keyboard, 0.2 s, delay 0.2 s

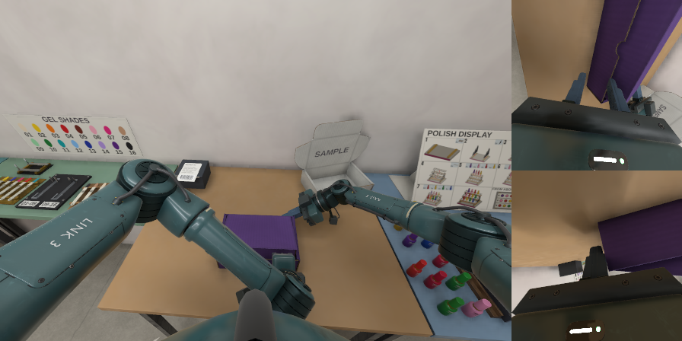R 104 572 425, -78 62 0, -4 -4 -100, 0. L 62 542 232, 3 82 58, 2 -58 82, 40. Base. Head 0 40. Camera 1434, 0 64 77, 100 0 0

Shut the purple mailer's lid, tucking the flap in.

R> r32 s2 l5 L> a19 r10 w9 k3 q4 l5 x20
